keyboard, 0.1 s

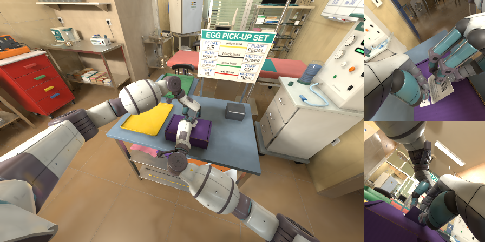R 36 511 500, 27 50 82, 14 -86 48, 7, tips 22 41 153, 29 69 154, 6 69 154. L 54 538 567, -2 100 0, -99 -2 11, 0, tips 22 -50 151, 29 -65 153, 6 -67 153. Base. Head 16 44. Camera 636, 0 69 72, 100 0 0

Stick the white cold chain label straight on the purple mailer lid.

R> d1 r1 z23 thumb 0 -4 0 index 0 1 0 middle 0 1 0 L> d1 thumb 0 1 1
